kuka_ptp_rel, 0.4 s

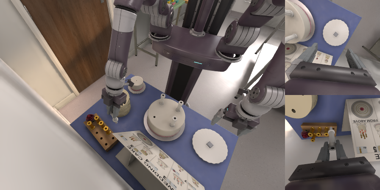R joints -1 52 -9 105 -10 12 16, 567 -187 235, 33 -3 -94, 9 100 0, 24. L joints 15 22 25 108 0 25 -15, 400 278 246, 0 0 -100, 0 100 0, 94. Torso joints 765. Base. Camera 760 67 765, -53 -28 -80, -47 88 0

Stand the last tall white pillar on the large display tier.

R: PTP_REL {A1 -9.39, A2 -5.83, A3 4.67, A4 4.75, A5 -29.25, A6 2.55, A7 53.04}
R: GRIP(18.6)
